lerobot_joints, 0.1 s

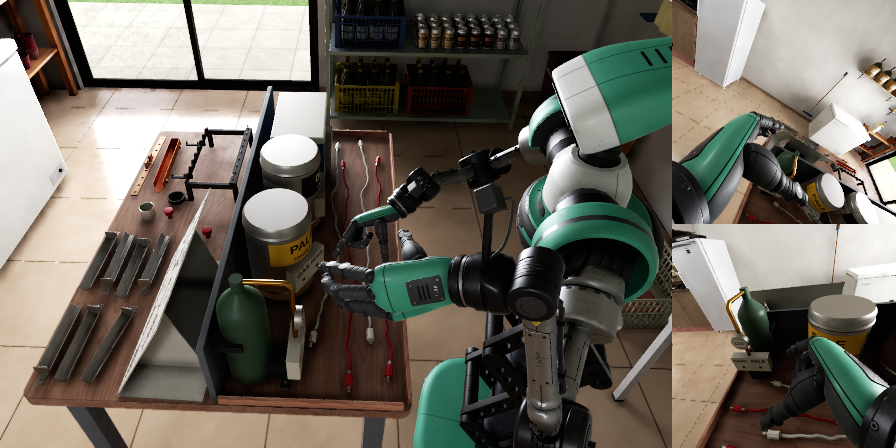R joints 37 23 -53 118 23 -62 80, 437 112 226, 3 71 -70, 100 3 7, 72, tips 15 -12 123, 15 105 124, 6 43 74, -10 40 66, -22 39 59. L joints 23 66 48 111 84 -96 80, 370 436 585, 58 -71 -41, -74 -67 11, 96, tips 15 12 123, 21 -106 124, 4 -106 125, -13 -107 122, -28 -104 102. Torso joints 359. Base. Camera 291 910 1080, 18 -71 -68, -97 -25 0
{"right_j1.pos": 37.0, "right_j2.pos": 22.7, "right_j3.pos": -52.5, "right_j4.pos": 118.4, "right_j5.pos": 23.1, "right_j6.pos": -62.3, "right_j7.pos": 80.4, "right_grip.pos": 75, "right_thumb_x.pos": 15.1, "right_thumb_y.pos": -12.3, "right_thumb_z.pos": 123.0, "right_index_x.pos": 15.4, "right_index_y.pos": 105.3, "right_index_z.pos": 123.8, "right_middle_x.pos": 5.9, "right_middle_y.pos": 43.4, "right_middle_z.pos": 74.0, "right_ring_x.pos": -10.2, "right_ring_y.pos": 40.0, "right_ring_z.pos": 66.1, "right_little_x.pos": -21.7, "right_little_y.pos": 38.9, "right_little_z.pos": 59.5, "left_j1.pos": 23.5, "left_j2.pos": 66.4, "left_j3.pos": 48.0, "left_j4.pos": 111.4, "left_j5.pos": 84.3, "left_j6.pos": -96.1, "left_j7.pos": 80.4, "left_grip.pos": 100, "left_thumb_x.pos": 15.0, "left_thumb_y.pos": 12.0, "left_thumb_z.pos": 123.1, "left_index_x.pos": 21.1, "left_index_y.pos": -105.6, "left_index_z.pos": 124.2, "left_middle_x.pos": 4.0, "left_middle_y.pos": -106.2, "left_middle_z.pos": 125.3, "left_ring_x.pos": -12.6, "left_ring_y.pos": -106.9, "left_ring_z.pos": 121.5, "left_little_x.pos": -28.1, "left_little_y.pos": -104.4, "left_little_z.pos": 102.2, "t1.pos": 359.1, "forward.pos": 0.0, "left.pos": 0.0, "turn_left.pos": 0.0}

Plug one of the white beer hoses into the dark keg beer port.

{"right_j1.pos": 36.8, "right_j2.pos": 22.4, "right_j3.pos": -52.8, "right_j4.pos": 118.3, "right_j5.pos": 24.8, "right_j6.pos": -64.0, "right_j7.pos": 82.4, "right_grip.pos": 74, "right_thumb_x.pos": 14.9, "right_thumb_y.pos": -12.0, "right_thumb_z.pos": 123.1, "right_index_x.pos": 15.8, "right_index_y.pos": 105.6, "right_index_z.pos": 124.2, "right_middle_x.pos": 5.9, "right_middle_y.pos": 43.4, "right_middle_z.pos": 73.9, "right_ring_x.pos": -10.3, "right_ring_y.pos": 40.0, "right_ring_z.pos": 66.1, "right_little_x.pos": -21.5, "right_little_y.pos": 38.8, "right_little_z.pos": 59.3, "left_j1.pos": 23.4, "left_j2.pos": 66.3, "left_j3.pos": 48.0, "left_j4.pos": 111.4, "left_j5.pos": 84.2, "left_j6.pos": -96.1, "left_j7.pos": 80.4, "left_grip.pos": 100, "left_thumb_x.pos": 15.0, "left_thumb_y.pos": 12.0, "left_thumb_z.pos": 123.1, "left_index_x.pos": 21.1, "left_index_y.pos": -105.6, "left_index_z.pos": 124.2, "left_middle_x.pos": 4.0, "left_middle_y.pos": -106.2, "left_middle_z.pos": 125.3, "left_ring_x.pos": -12.6, "left_ring_y.pos": -106.9, "left_ring_z.pos": 121.5, "left_little_x.pos": -28.2, "left_little_y.pos": -104.4, "left_little_z.pos": 102.2, "t1.pos": 359.6, "forward.pos": 0.0, "left.pos": 0.0, "turn_left.pos": 0.0}
